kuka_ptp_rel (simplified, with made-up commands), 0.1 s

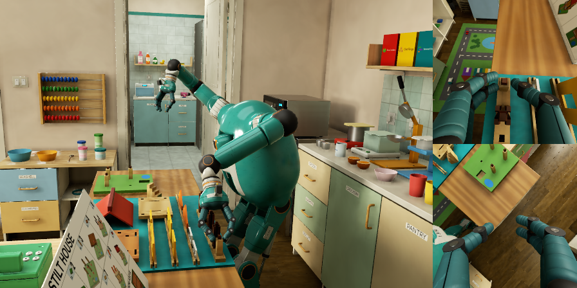R joints 137 111 -80 124 -59 90 -75, 362 -304 322, 31 21 -93, 53 -85 -2, 38, tips 0 -28 145, 12 27 147, -12 27 146. L joints 103 98 -110 90 -121 68 16, 468 691 76, 13 68 -72, 98 -21 -2, 20, tips 0 19 146, 12 -19 147, -12 -18 147. Torso joints 443. Base. Camera 897 1650 578, -39 -90 -21, -92 39 3

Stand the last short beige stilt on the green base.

R: GRIP(37.9)
L: PTP_REL {A1 -0.79, A2 -0.49, A3 -0.14, A4 -0.37, A5 -0.20, A6 -0.70, A7 0.64}
L: GRIP(8.0)
L: SET_thumb({thumb_x 0.0, thumb_y -10.4, thumb_z -2.9})
L: SET_index({index_x 0.0, index_y 8.4, index_z -2.1})
L: SET_middle({middle_x 0.0, middle_y 8.2, middle_z -1.9})
